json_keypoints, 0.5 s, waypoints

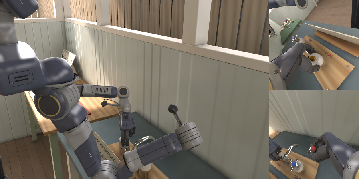R 481 -347 220, 8 71 -70, 99 -11 0, 12, tips 14 28 124, 15 64 125, 6 45 62, -10 43 55, -22 42 51. L 470 -48 83, 1 1 -100, 55 84 1, 45, tips 15 -18 124, 24 -77 125, 6 -78 125, -10 -42 56, -22 -42 51. Base. Camera -197 -841 740, 64 69 -35, 73 -68 0
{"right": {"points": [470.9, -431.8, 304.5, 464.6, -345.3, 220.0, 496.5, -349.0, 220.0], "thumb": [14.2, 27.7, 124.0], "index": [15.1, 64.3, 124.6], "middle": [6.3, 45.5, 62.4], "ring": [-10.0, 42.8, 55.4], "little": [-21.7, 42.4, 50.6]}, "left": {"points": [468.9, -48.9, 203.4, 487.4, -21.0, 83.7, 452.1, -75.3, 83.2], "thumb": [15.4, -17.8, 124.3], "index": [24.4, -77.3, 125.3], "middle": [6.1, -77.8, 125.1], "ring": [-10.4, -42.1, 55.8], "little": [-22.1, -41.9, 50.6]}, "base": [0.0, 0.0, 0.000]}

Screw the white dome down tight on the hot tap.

{"right": {"points": [471.2, -432.1, 304.5, 470.8, -346.3, 220.1, 490.9, -348.6, 220.0], "thumb": [19.6, 65.8, 106.9], "index": [23.4, 27.3, 104.7], "ring": [-10.3, 42.3, 54.9], "little": [-21.2, 42.4, 50.9]}, "left": {"points": [468.9, -49.3, 204.1, 498.8, -30.0, 84.1, 439.7, -68.7, 84.0], "thumb": [15.8, -13.8, 124.7], "index": [24.3, -80.5, 125.6], "middle": [6.1, -80.8, 125.5], "ring": [-10.4, -42.2, 55.8], "little": [-21.7, -41.9, 50.5]}, "base": [0.1, 0.0, 0.000]}
